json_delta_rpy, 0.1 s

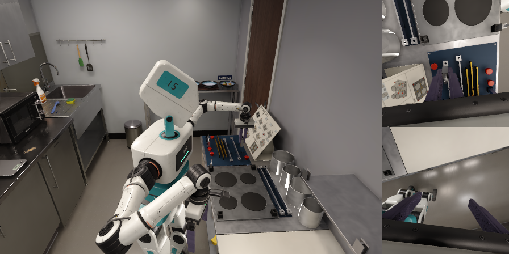R 329 -330 310, 0 0 -100, 0 -100 0, 128. L 349 574 177, -1 0 -100, -92 -39 1, 15. Base. Camera 506 -867 1046, -31 82 -47, 94 35 -1

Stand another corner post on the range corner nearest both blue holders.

{"left": {"position": {"x": 18.8, "y": -12.3, "z": 0.7}, "grip": 0.00}}
